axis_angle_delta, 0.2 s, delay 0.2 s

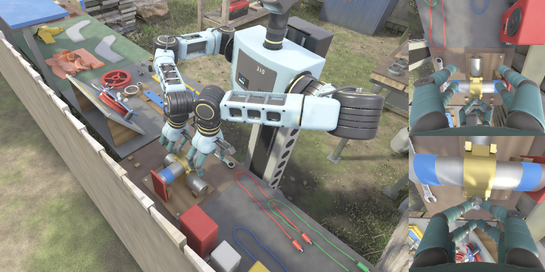R 465 10 149, 5 -20 -98, 97 26 0, 14, tips 18 -15 130, 19 15 131, -19 6 127, -19 -7 127. L 436 175 216, 0 0 -100, 98 18 0, 70, tips 18 43 131, 19 -43 132, -19 -43 131, -19 43 132. Base. Camera 714 557 809, -40 -57 -72, -83 55 2

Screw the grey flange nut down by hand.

right position: -1.6 0.5 0.0; rotation: 0.00 -0.01 -1.00 61.2; gripper: 0.0; thumb: 0.0 1.1 -0.5; index: 0.0 -1.6 -0.7; middle: 0.0 -0.5 -0.2; ring: 0.0 0.5 -0.2
left position: 0.0 0.0 0.0; gripper: 7.0; thumb: 0.0 0.0 0.0; index: 0.0 0.0 0.0; middle: 0.0 -0.1 0.0; ring: 0.0 0.1 0.0
